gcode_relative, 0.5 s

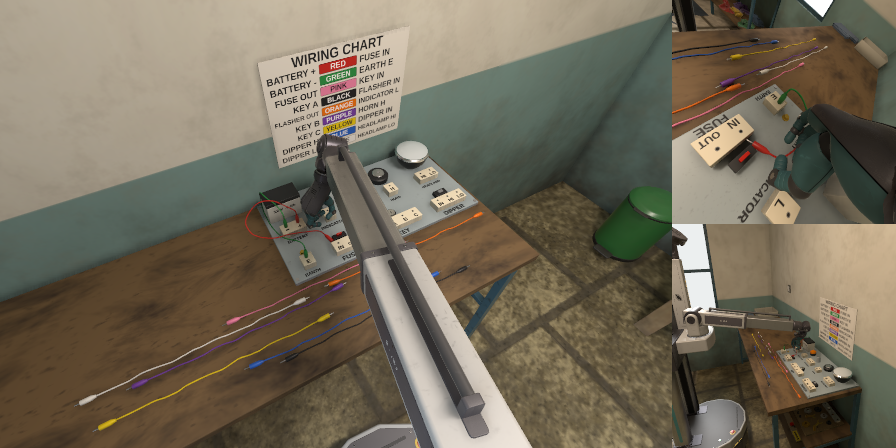R 765 -68 69, -7 -19 -98, -33 93 -15, 6, tips 18 31 104, 18 67 105, 6 36 86, -9 31 78, -18 32 70. Base. Camera 131 134 841, 61 -23 -76, -39 -92 -3

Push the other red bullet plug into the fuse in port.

G91 G1 X0.4 Y-1.4 Z-4.0 A-0.3 B0.5 C-0.2 S5.8
